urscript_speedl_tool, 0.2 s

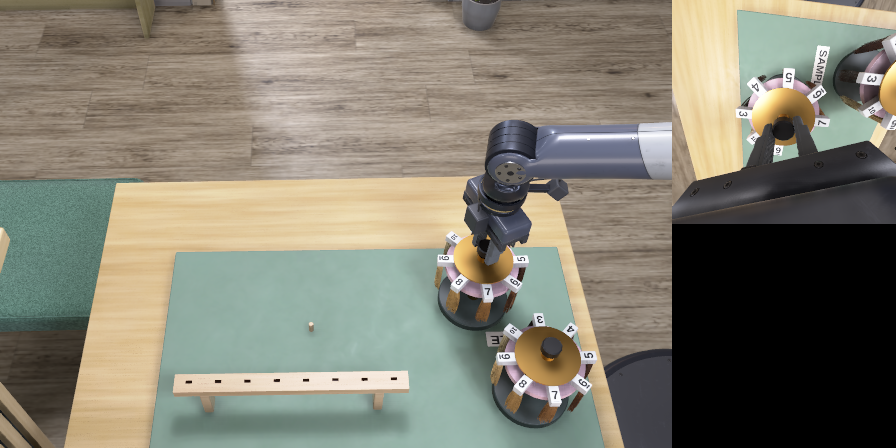R 237 967 678, 0 100 0, 40 0 -92, 28. Base. Camera 1144, 0 80 60, 100 0 0

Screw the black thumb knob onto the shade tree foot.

speedl(in_tool([0.003, -0.001, 0.001, -0.03, -0.01, 1.42]), a=5)
rq_move(203)
set_base([0.000, 0.000, 0.00])
